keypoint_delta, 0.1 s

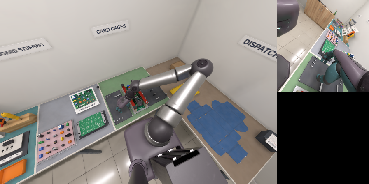R -107 667 280, 0 100 0, -88 0 -47, 47, tips 15 16 125, 24 77 125, 6 77 125, -10 40 66, -21 39 59. Base. Camera 823, 0 84 55, 100 0 0

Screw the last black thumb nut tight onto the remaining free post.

R477500522506501498494500501t500500500i500500500m500501500r500500500l500500500 B500500500
